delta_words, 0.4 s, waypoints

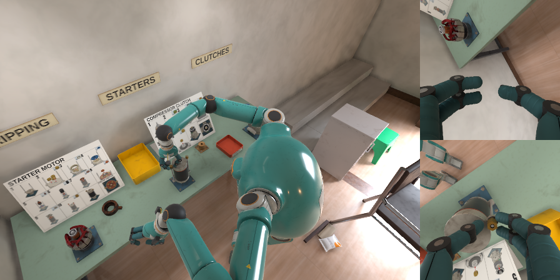R -197 893 654, 0 100 0, -98 0 -20, 17, tips 0 -17 146, 12 16 147, -12 16 146. L -253 845 268, -60 79 -9, 80 60 0, 20, tips 0 19 130, 12 -18 131, -12 -18 131. Base. Camera 1087, 0 73 68, 100 0 0

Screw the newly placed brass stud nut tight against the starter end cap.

R up 1 close 10t500506500i500494500m500496501 L right 0t500500500i500499500m500500500 B500500500
